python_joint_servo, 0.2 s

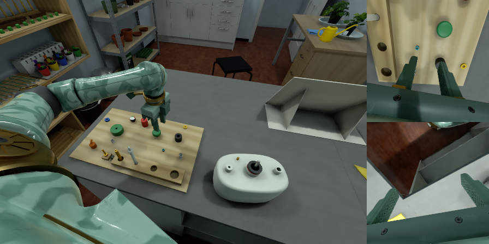R joints 87 78 -90 144 -132 103 -146, 305 -290 189, 0 0 -100, 0 100 0, 110. L joints 47 65 -44 114 110 -117 -2, 420 353 146, 0 0 -100, 99 16 0, 37. Torso joints 313. Base. Head 35 47. Camera 141 46 598, 56 39 -74, 57 -82 0
right.servo_j([1.517, 1.359, -1.565, 2.508, -2.307, 1.805, -2.552])
right.gripper.move(0.110)
left.servo_j([0.813, 1.135, -0.771, 1.990, 1.923, -2.035, -0.035])
left.gripper.move(0.037)
torso.move(0.313)
base.move(0.000, 0.000, 0.000)
head.move(0.610, 0.826)

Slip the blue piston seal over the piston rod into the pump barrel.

right.servo_j([1.515, 1.356, -1.567, 2.505, -2.310, 1.804, -2.551])
left.servo_j([0.693, 1.235, -0.686, 1.918, 1.877, -1.902, -0.254])
